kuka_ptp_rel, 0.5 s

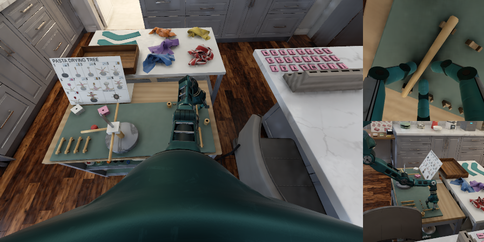R joints 5 48 38 -40 -83 -92, 617 -118 35, 1 0 -100, -2 100 0, 29, tips 0 -22 153, 20 12 153, -20 12 153. Torso joints 615. Base. Head -2 60. Camera 97 -3 764, 50 -2 -86, -4 -100 0

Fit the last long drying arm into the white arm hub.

PTP_REL {A1 -0.01, A2 0.02, A3 -0.05, A4 -0.01, A5 0.02, A6 0.02}
GRIP(0.0)
SET_thumb({thumb_x 0.0, thumb_y 14.7, thumb_z -7.9})
SET_index({index_x -19.3, index_y -10.3, index_z -12.1})
SET_middle({middle_x 18.9, middle_y -10.6, middle_z -12.0})
